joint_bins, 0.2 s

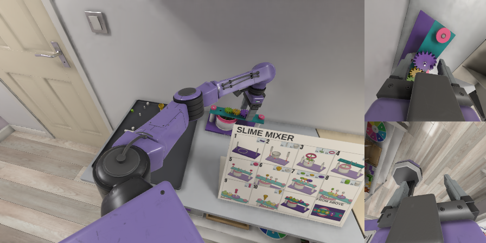R joints 170 -19 -34 129 44 -65 -31, 348 -376 240, 0 0 -100, 0 -100 0, 94. L joints 81 35 109 44 -67 -115 15, 656 381 121, 0 0 -100, -49 -87 0, 70. Torso joints 691. Base. Head 58 46. Camera 93 68 647, 37 59 -72, 85 -53 0

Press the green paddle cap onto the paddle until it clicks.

128 128 128 128 128 128 128 255 133 137 127 140 137 117 137 189 128 128 128 128 128 128
